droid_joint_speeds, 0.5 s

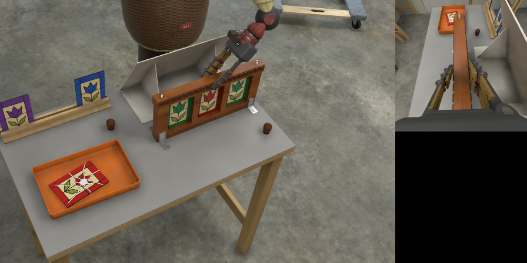R joints -6 23 46 75 -56 55 -44, 628 -130 205, 3 -69 -73, -100 -4 -1, 41. Torso joints 393. Base. Camera 1642 -869 1354, -54 38 -75, 48 87 9

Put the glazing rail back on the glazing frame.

[0.00, -0.06, 0.12, -0.09, 0.02, 0.02, -0.03, 0.50, 0.000, 0.000, 0.000, 0.000]
